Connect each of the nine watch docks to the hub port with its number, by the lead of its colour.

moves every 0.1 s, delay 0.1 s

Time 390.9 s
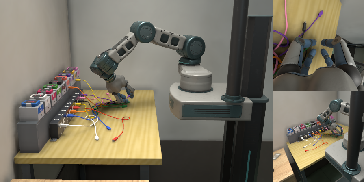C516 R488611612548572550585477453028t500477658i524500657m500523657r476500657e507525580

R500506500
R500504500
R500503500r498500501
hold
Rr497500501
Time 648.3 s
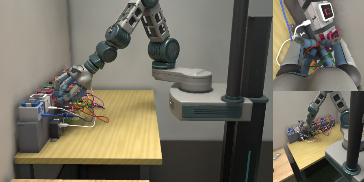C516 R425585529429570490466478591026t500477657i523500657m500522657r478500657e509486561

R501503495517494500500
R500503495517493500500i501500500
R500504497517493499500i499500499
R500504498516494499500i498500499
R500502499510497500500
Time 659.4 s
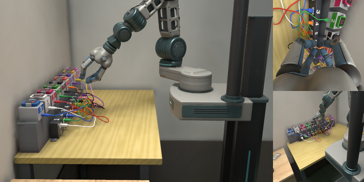C516 R443573567435576503444449566022t500480658i521500657m500520657r480500657e535478590

R479512529496514506500e480509494
R478514527497511505500t500498500i502500500m500502500r497500500
R478516522498506503500
R478516516r498500500
R483516512
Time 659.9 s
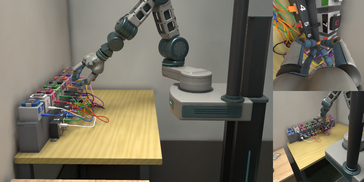C516 R430581581431571512463450578025t500478658i522500657m500522657r478500658e522483586

R488514507
R492510502
R495506500
R498502500
hold
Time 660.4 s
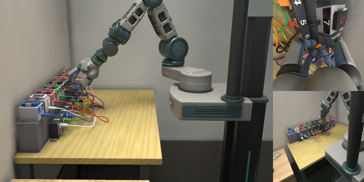C516 R426586583430571512463450578026t500478658i523500657m500522657r478500658e516486585

hold
R501501501500497500500t500506500i495500500m500495500r505500500
R501502502500494500500
R501501502i495500500m500495500r505500500
Rt500505500i495500500m500495500r505500500
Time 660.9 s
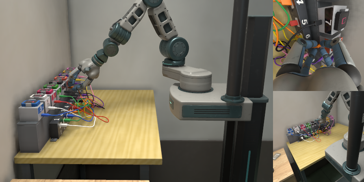C516 R426587583430571508459450576016t500483658i518500658m500518657r482500658e516486587

Rt500503499i497500499m500497499r503500499
R500500501500499500500t500509495i488500494m500488494r512500494
R498500503500494500500t500511495i486500493m500486493r514500493
R497500505500490500500t500506497i493500497m500493497r508500496
R496499504t500507497i493500497m500493497r510500495
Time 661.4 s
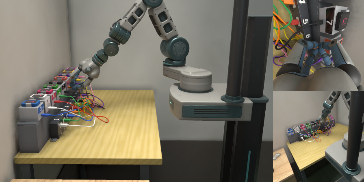C516 R426587584430571505454450574005t500487657i511500655m500511655r486500656e517486588

R494499502t500509496i491500495m500491495r513500494
R493500500500499500500t500510495i489500494m500490494r514500493
R492500500i489500494m500489494r515500492
Rt500511494i488500493m500488493r516500491
hold
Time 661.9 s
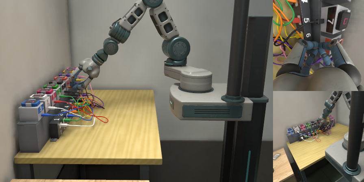C516 R425587585430572501450451571004t500487656i510500655m500510655r487500656e517486591

Rm500489494r515500492
hold
Rm500488493r516500491
R497500500
R500500500
R500500500t500506496i494500496m500494496r510500494
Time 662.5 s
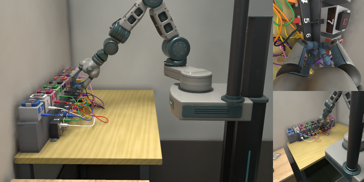C516 R426587584430571501451450571004t500487656i510500655m500510655r487500656e517486591

R500500500500500501500t500497500i504500501m500504501r499500499
Rt500491501i511500503m500512503r492500501
Rt500491502i512500503m500512503r491500502
Rt500491501i509500502r491500502
Rt500497501r496500501
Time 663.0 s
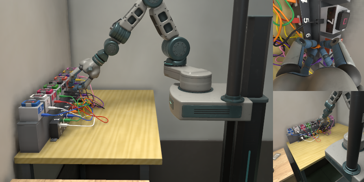C516 R425587585429571501451450571024t500478658i521500657m500521657r479500657e517486591

hold
Rt500501500
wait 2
R501499500
R502497500
R503495500
R504493500
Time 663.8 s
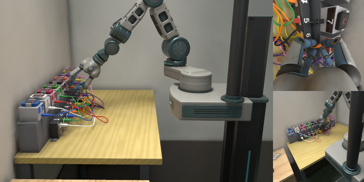C516 R426586584429571501451450571026t500477658i522500657m500523658r477500658e519485591

R506490500
R509488500
R513487500
R515488499
R516491499
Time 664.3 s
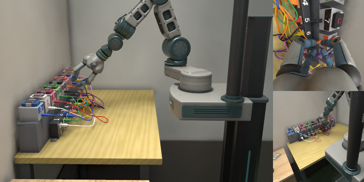C516 R432580584429571501451450571026t500477658i522500657m500523658r477500658e527482593

R515494499
R509497499
R503499500
hold
hold
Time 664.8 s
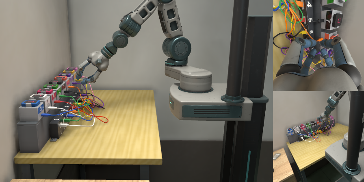C516 R436578584429571501451450571026t500477658i522500657m500523658r477500658e531480594

R504497500t500494500i506500500m500506500r495500500
R508494500t500483500i517500500m500517500r484500500
R514489500r484500500
R520487499
R525485499
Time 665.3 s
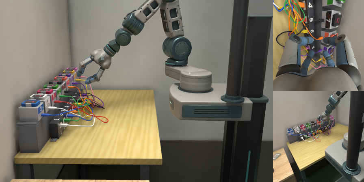C516 R441574584429571501451450571057t500461658i538500658m500538658r463500658e538479595

R529485499
R531485499
R532487499e540501509
R532490499e538501506
R534493498e536500503
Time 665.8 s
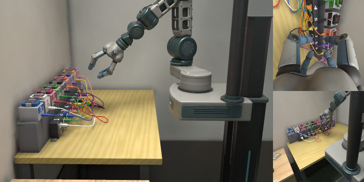C516 R458567584429571502451450571060t500460658i539500658m500540658r461500658e558478601

R526495497e529499504
R519498499
R515499500
R510499499
R504500499
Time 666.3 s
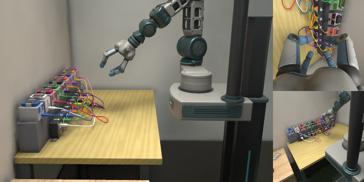C516 R468565584429571501451450571060t500460658i539500658m500540658r461500658e568478603

hold
hold
hold
R500500500
hold
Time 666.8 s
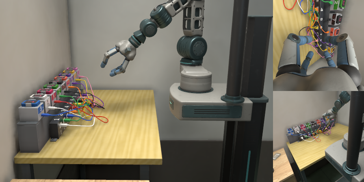C516 R468566584429571501451450571060t500460658i539500658m500540658r461500658e569478603

hold
hold
hold
hold
hold
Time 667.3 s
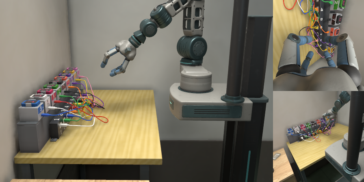C516 R468566584429571501451450571060t500460658i539500658m500540658r461500658e569478603

done
